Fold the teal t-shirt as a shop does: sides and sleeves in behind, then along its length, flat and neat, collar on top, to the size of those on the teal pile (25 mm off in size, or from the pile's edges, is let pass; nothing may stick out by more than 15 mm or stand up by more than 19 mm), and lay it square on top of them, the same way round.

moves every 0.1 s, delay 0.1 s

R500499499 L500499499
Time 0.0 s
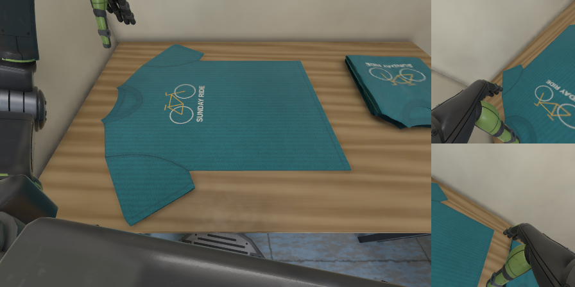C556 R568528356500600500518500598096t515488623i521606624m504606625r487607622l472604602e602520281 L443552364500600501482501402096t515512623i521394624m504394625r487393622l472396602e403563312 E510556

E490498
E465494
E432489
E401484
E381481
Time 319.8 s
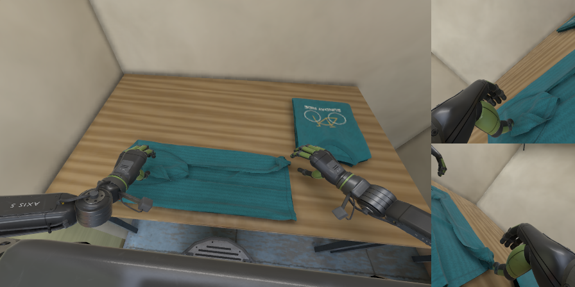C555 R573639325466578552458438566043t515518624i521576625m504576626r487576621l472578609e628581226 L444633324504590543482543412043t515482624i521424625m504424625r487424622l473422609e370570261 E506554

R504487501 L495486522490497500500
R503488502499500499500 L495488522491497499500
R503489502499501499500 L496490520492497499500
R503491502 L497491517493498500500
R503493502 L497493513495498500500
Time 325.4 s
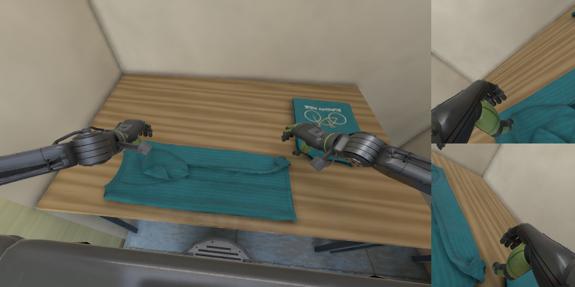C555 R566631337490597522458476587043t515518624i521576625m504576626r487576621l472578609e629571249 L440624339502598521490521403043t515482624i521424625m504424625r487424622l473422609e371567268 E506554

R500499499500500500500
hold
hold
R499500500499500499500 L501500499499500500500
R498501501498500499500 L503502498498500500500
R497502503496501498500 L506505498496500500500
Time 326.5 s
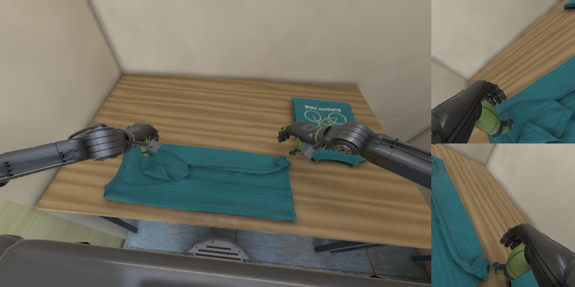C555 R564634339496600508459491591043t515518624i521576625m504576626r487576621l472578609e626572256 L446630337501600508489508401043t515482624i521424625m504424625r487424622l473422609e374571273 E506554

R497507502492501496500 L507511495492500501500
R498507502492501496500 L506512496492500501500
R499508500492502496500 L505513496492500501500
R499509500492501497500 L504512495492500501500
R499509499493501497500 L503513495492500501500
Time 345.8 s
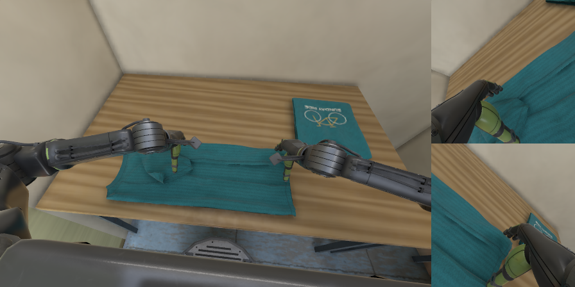C555 R559637325500600499500501600096t515488623i521606624m504606626r487607622l472604602e623578259 L465634332500599488489488401096t515512623i521394624m504394625r487393622l472396602e389582290 E506554

R505490505500495500500 L473494499497500501500
R505491504500495500500 L472494499498500501500
R505491504500494500500 L473495498498500500500
R505491505501494500500 L474496497498500500500
R504494504501496500500 L477497498498500500500
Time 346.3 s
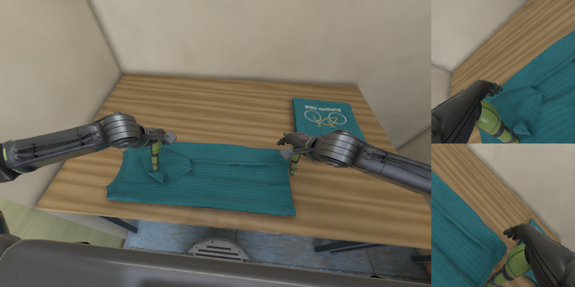C555 R561632328500600500489500599096t515488623i521606624m504606626r487607622l472604602e625574258 L450631331499599484489484402096t515512623i521394624m504394625r487393622l472396602e379575281 E506554

R504495503500497500500 L481498498
R503496502500497500500 L486499498
R503497502500498500500 L490500498499500501500
L495500499
L498499499
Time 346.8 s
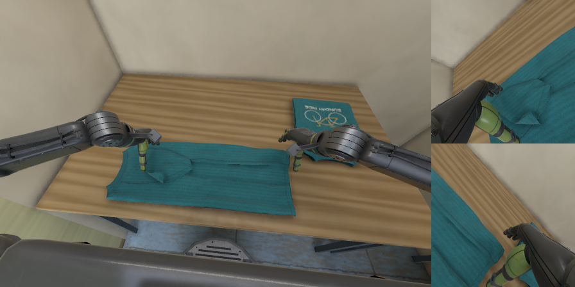C555 R563631330500600500485500599096t515488623i521606624m504606626r487607622l472604602e626572257 L443631331498598482489482402096t515512623i521394624m504394625r487393622l472396602e376571276 E506554

hold
hold
L502499498500501500500t500497501i500505501m500504500r500504500l500502501
L505500496499503500500t500489501i500516501m500512500r500512500l501509505
L508502494498506500500t500489501i500515501m500512500r500512500l500508504
L510503493498508501500t500488500i500512500m500512500r500511500l500506503
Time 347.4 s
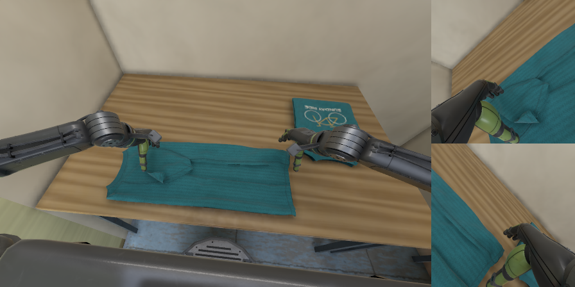C555 R563631330500600500485500599096t515488623i521606624m504606626r487607622l472604602e626572257 L445631329497598481484481403081t515502625i521408625m504404625r487404622l472403606e376572277 E506554

L511504492498509501500t500489500i500512500m500512500r500512500l500507503
L511506492497509501500t500488500i500505500m500512500r500512500l501508503
L509508492497509501500t500495500i500505500m500505500r500506500l501511502
L507508492497510501500t500496500i500503500m500505500r500505500l500505500
L504509492497510500500t500497500l500502499
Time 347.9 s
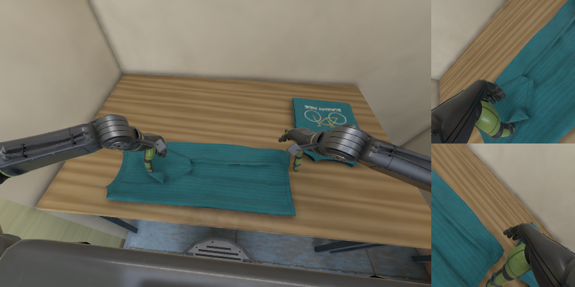C555 R563631330500600500485500599096t515488623i521606624m504606626r487607622l472604602e626572257 L450635325491597477468475409057t515490624i521419625m504418625r487417622l473416610e378574280 E506554

L503510492497510500500t500496500l500502500e501499502
L501511493497508501500t500496500i500503500
L500513494497506501500t500487498i500508499m500504499l500502500
L500515494497506501500t500499500i500499500m500501500
L500514494498505501500t500503500i500497500m500499500
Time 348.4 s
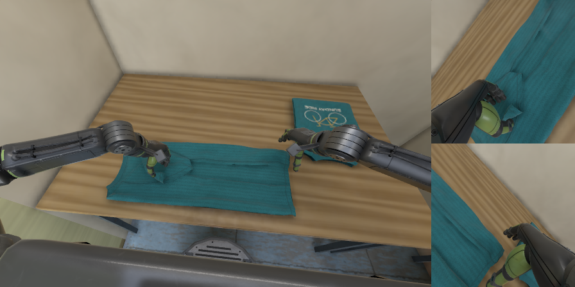C555 R563631330500600500485500599096t515488623i521606624m504606626r487607622l472604602e626572257 L450643322486595473455469416041t515480624i521425625m504422625r487420622l473418609e379576280 E506554

L500510495499504501500
L499507497499503501500
hold
L500500499
hold
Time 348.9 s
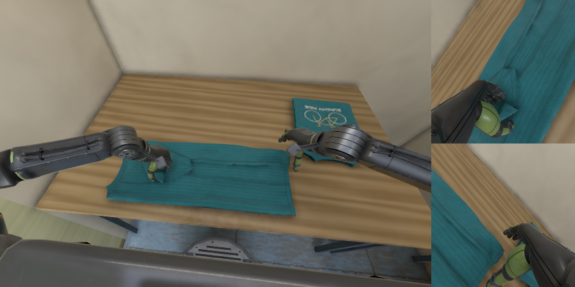C555 R563631330500600500485500599096t515488623i521606624m504606626r487607622l472604602e626572257 L450646321484595472452467418050t515485624i521421625m504420625r487420622l473418609e380577281 E506554

hold
L499500498
L499501496
L499502495
L498503494
L497503492
L496503491
